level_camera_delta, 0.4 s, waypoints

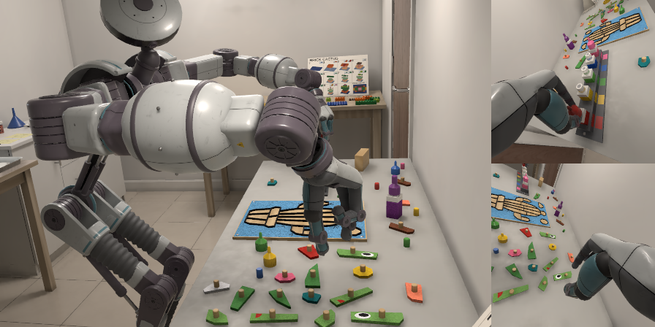R 124 364 732, 0 100 0, 77 0 64, 25, tips 21 26 154, 23 89 155, 9 54 93. L 257 459 1747, 2 100 0, -40 0 92, 11, tips 21 -37 153, 23 -79 154, 9 -56 78. Base. Camera 557, -2 29 96, 100 8 0

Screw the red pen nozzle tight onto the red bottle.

R500500500t500500500i501500500m500500500 L500502499500573501489t503473491i505528490m500501500 B500500500
